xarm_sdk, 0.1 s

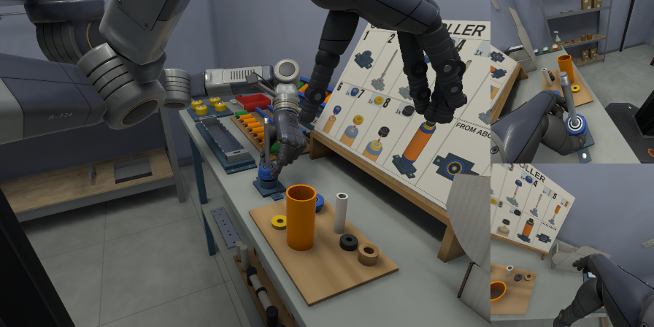R 491 -57 308, 0 0 -100, 100 0 0, 96, tips 15 -12 123, 21 106 124, 4 106 125, -13 107 122, -28 104 102. L 405 274 57, -43 -19 -88, -39 92 0, 27, tips 18 -17 124, 17 -72 125, 6 -45 63, -10 -43 56, -22 -42 51. Base. Camera 379 -351 412, -4 88 -48, 100 1 -7
right.set_servo_cartesian([490.7, -57.2, 307.6, -179.9, 0.1, 90.0])
right.set_gripper_position(850)
right.move_thumb(14.9, -12.0, 123.1)
right.move_index(21.1, 105.6, 124.2)
right.move_middle(3.9, 106.3, 125.3)
right.move_ring(-12.6, 106.7, 121.6)
right.move_little(-28.1, 104.4, 102.2)
left.set_servo_cartesian([405.2, 273.7, 57.4, -179.8, -27.9, -157.2])
left.set_gripper_position(235)
left.move_thumb(18.0, -16.9, 124.4)
left.move_index(16.9, -71.9, 125.1)
left.move_middle(6.2, -44.9, 63.0)
left.move_ring(-10.3, -43.4, 55.8)
left.move_little(-22.2, -42.1, 51.0)
base.move(0.0, 0.0, 0.0)

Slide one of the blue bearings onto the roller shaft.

right.set_servo_cartesian([490.6, -57.2, 307.1, -179.9, 0.1, 90.0])
left.set_servo_cartesian([404.7, 273.7, 56.7, -179.9, -27.9, -157.2])
left.set_gripper_position(278)
left.move_thumb(19.0, -12.8, 124.4)
left.move_index(16.9, -74.9, 125.1)
left.move_ring(-10.4, -43.7, 55.5)
left.move_little(-21.7, -42.1, 51.2)
base.move(0.1, 0.1, 0.0)
